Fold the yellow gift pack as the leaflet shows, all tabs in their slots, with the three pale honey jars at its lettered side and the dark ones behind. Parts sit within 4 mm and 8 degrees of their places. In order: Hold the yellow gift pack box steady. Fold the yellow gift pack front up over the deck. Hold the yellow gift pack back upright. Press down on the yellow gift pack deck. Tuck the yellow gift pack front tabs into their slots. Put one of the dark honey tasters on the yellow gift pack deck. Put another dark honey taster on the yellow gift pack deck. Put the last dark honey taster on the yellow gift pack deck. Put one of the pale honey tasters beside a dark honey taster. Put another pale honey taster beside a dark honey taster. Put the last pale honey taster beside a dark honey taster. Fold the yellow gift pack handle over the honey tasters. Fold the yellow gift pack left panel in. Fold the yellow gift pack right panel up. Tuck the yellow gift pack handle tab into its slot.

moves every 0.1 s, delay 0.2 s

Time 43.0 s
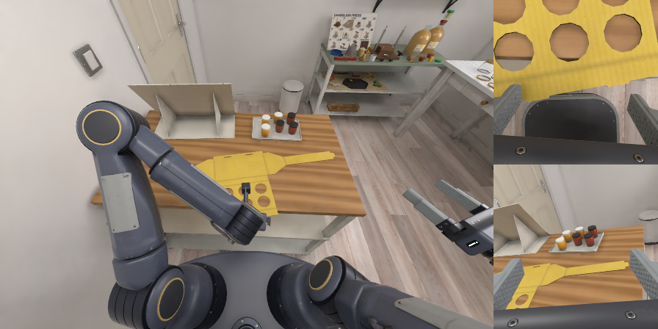C552 R598593305465515592593518533110e559540228 L502655310504591540599500489110e439562317 E500552

R459522532489485492500 L500499499500500500460
R459522532490484493500 L500499499500500500460
R458523533491483493500 L500499500500500500468
R460524533493483494500 L499500500
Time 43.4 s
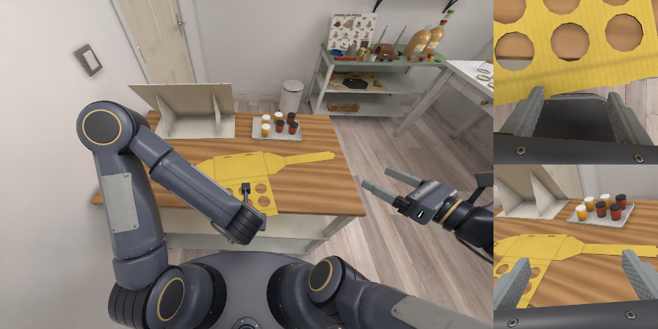C552 R582602318449534579586515549094e562540229 L502655310504591540599500489058e439562317 E500552

R459524533494483494500
R460524533495482495500
R461524533496482496500
R462526533498481497500
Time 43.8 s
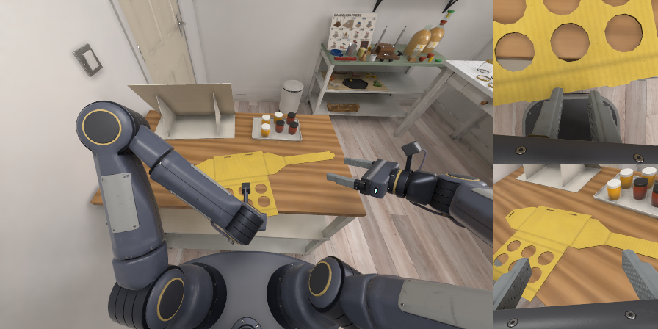C552 R565612332436547560573514567094e573539241 L501655310504592540599500489026e439562317 E500552

R462526533499481497500
R464525532500481498500
R465525531501481500500
R467526529502480501500
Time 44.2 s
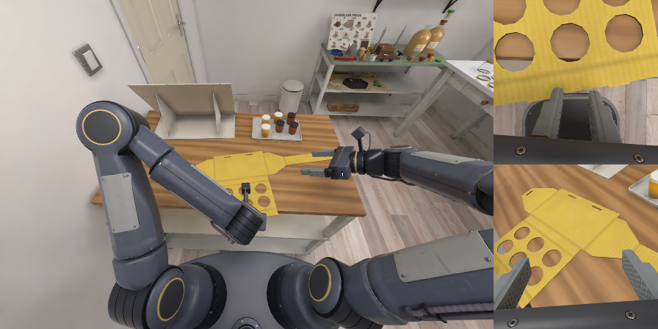C552 R549623346425553539553514584094e582542264 L501655310504592540599500489026e439562316 E500552

R468526529503480501500
R471525528504481502500
R472524526505482503500
R474524525505482504500
